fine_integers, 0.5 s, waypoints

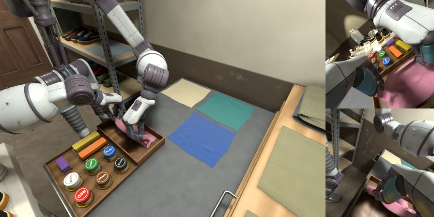R 314 -47 93, -5 1 -100, 20 98 -1, 0, tips 22 47 154, 30 67 155, 5 62 155. L 482 -82 95, 8 -2 -100, 20 98 0, 0, tips 22 -48 154, 30 -66 155, 6 -60 154. Base. Camera 804 -412 606, -39 66 -64, 87 50 -2
31410,-4666,9330,-3143,-30705,-1,0,2168,4745,15438,2976,6680,15531,516,6164,15530,48171,-8156,9511,3132,30418,-196,0,2161,-4804,15369,2979,-6603,15510,573,-5977,15412,0,0,0

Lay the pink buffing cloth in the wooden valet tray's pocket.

32291,-511,15413,-3080,-29992,-43,0,2358,7131,14561,2889,5228,14942,621,5400,15149,48978,-3886,15419,3010,29596,-309,0,2342,-6909,14605,2869,-5228,14919,635,-5438,15122,-15,1,-4
